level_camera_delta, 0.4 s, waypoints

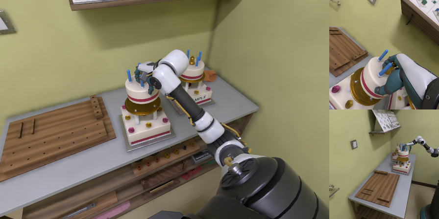R -90 399 565, -24 95 21, -62 -32 72, 76, tips 15 1 125, 21 84 126, 4 100 126, -13 95 122, -27 90 109. Base. Head -41 44. Camera 717, 0 70 72, 100 0 0

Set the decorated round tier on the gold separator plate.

R496523502501484503485t500524499i499496500m501488500r502494500l500502500 B500500500 E500500
